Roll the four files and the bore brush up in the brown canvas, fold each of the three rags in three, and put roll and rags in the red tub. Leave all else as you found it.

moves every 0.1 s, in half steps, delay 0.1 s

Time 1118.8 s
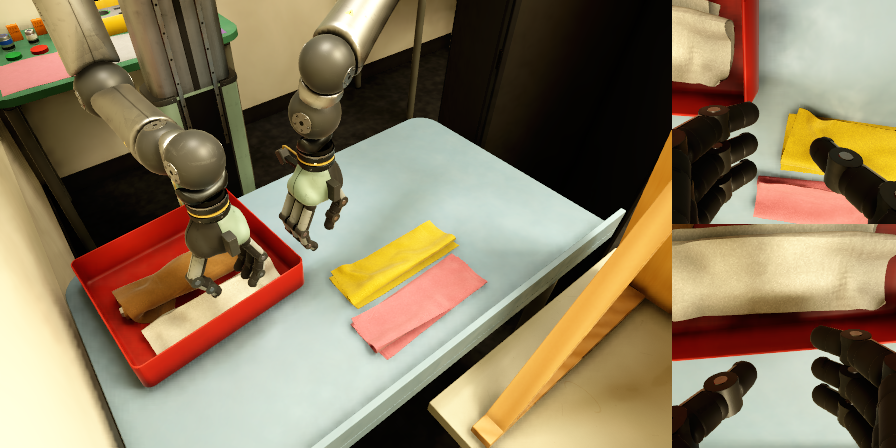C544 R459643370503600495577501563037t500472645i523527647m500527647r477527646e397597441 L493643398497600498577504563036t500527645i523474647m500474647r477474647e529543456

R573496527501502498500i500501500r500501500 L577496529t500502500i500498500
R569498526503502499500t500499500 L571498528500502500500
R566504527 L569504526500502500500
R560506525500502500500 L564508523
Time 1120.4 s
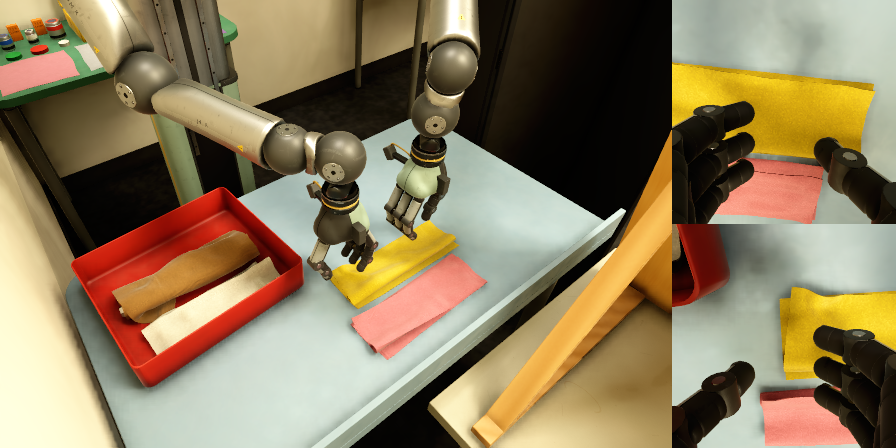C544 R502655386500600498580501560040t500470645i523528647m500528647r477528646e421588429 L538655414497600498580504560040t500530645i523471647m500472647r477472647e549542477

R536524519t500499500m500501500r500501500 L538526518500502500500m500499500r500499500e497506501
R524516514500500500500 L527518513
R512510508 L514508507
R503502502
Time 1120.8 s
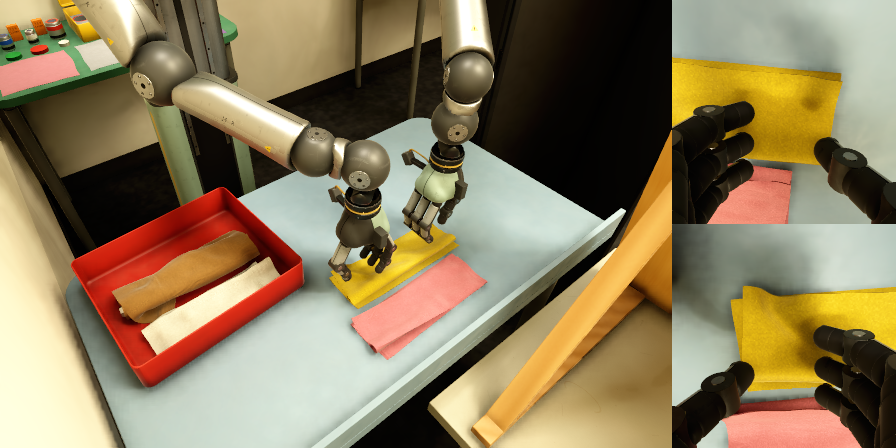C544 R510661390499600499580501559041t500470645i523528647m500529647r477528646e430583427 L547661418496600498580504559041t500530645i523471647m500471647r477471647e550544479

R497498501 L499498502
hold
L497498501
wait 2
R497498498 L494498498
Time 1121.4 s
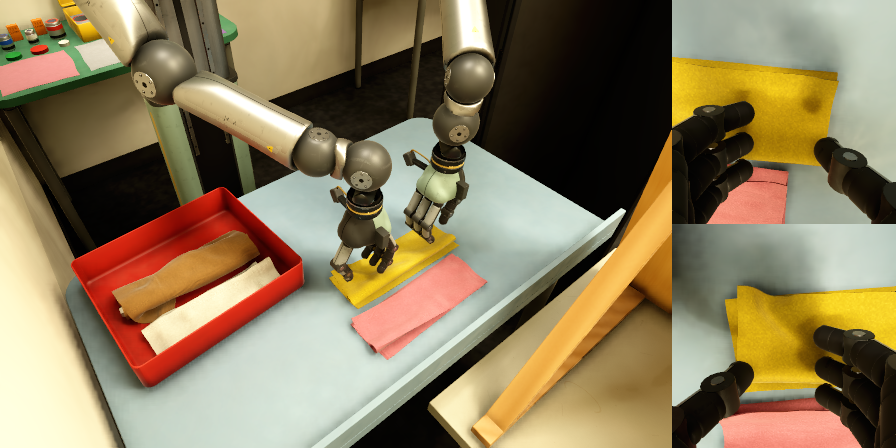C544 R511661390500600499580501559041t500470645i523528647m500529647r477529646e431582427 L548662418497600498580504559041t500530645i523471647m500471647r477471647e550544479

R495498497
hold
L497496501
hold
